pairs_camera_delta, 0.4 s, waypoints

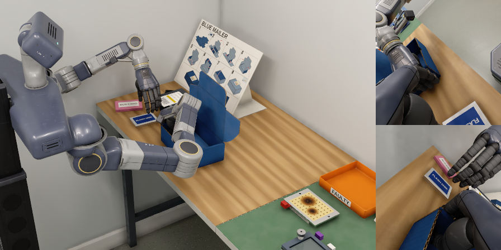R -73 26 2189, -1 74 67, -55 -57 62, 3, tips 16 31 124, 22 50 125, 6 49 126, -12 53 120, -27 51 109. L -166 -80 2236, 1 86 51, -40 -46 79, 87, tips 15 4 124, 21 -98 125, 4 -98 126, -13 -98 122, -28 -98 106. Base. Camera 1221, 0 -85 -53

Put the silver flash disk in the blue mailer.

R: position x=+0 y=+0 z=+0 rotation rx=+0.0 ry=+0.0 rz=-0.1 grip=-3 thumb thumb_x=+1 thumb_y=+32 thumb_z=-14 index index_x=-3 index_y=-16 index_z=-7 middle middle_x=+0 middle_y=-11 middle_z=-6 ring ring_x=+0 ring_y=+0 ring_z=+0 little little_x=+0 little_y=+0 little_z=+0 | L: position x=-9 y=-7 z=+22 grip=+1 thumb thumb_x=+0 thumb_y=+0 thumb_z=+0 index index_x=+0 index_y=+0 index_z=+0 middle middle_x=+0 middle_y=+1 middle_z=+0 ring ring_x=+0 ring_y=+1 ring_z=+0 little little_x=+0 little_y=+1 little_z=+0 | base forward=+0 left=+0 turn_left=+0.0
